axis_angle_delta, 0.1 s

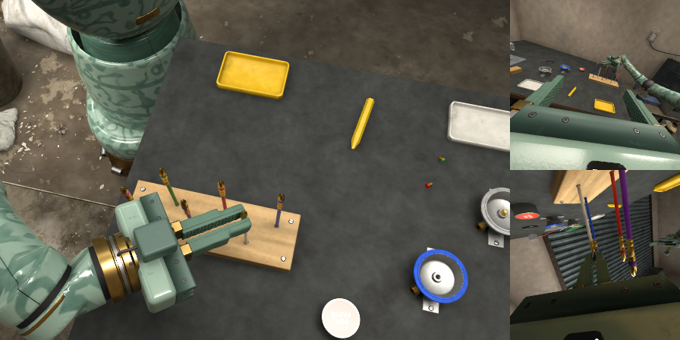R 727 -162 136, 20 96 -21, -98 20 -1, 7. L 455 259 241, 67 -74 -10, -74 -67 6, 110. Camera 861 -238 627, -32 24 -92, 60 80 0

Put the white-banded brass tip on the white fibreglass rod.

right position: 0.0 -0.1 -0.3; gripper: 0.6
left position: 0.0 0.0 0.0
